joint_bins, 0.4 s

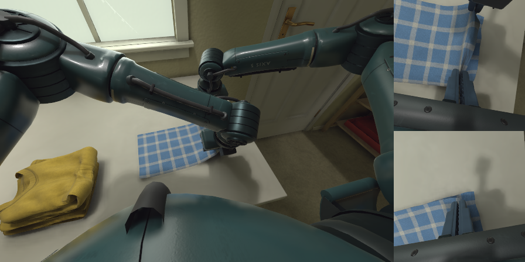R joints 104 35 -111 102 -94 71 67, 497 -149 852, 20 -3 -98, -1 -100 3, 2. L joints 104 -14 -107 99 74 -77 116, 362 -143 853, 46 -4 -89, -2 -100 3, 4. Torso joints 303. Base. Head -14 49. Camera 105 -18 1228, 64 -16 -75, -24 -97 0

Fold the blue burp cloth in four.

120 132 124 129 119 118 127 0 122 117 116 118 125 132 133 7 128 128 128 128 128 128
